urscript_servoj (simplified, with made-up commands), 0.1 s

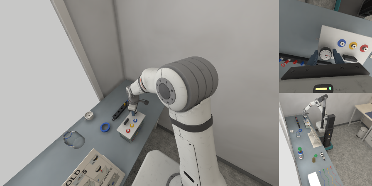R joints -61 29 110 0 41 132, 302 436 147, 0 0 -100, -95 -32 -1, 49. Torso joints 523. Base. Head 33 46. Camera -9 193 755, 59 37 -72, 54 -84 0
servoj([-1.0647, 0.5048, 1.9222, -0.0015, 0.7085, 2.3100])
rq_move(142)
set_torso([0.523])
set_base([0.000, 0.000, 0.0000])
set_head([0.5673, 0.8038])

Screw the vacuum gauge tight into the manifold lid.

servoj([-1.0634, 0.5053, 1.9218, 0.0025, 0.7085, 1.8482])
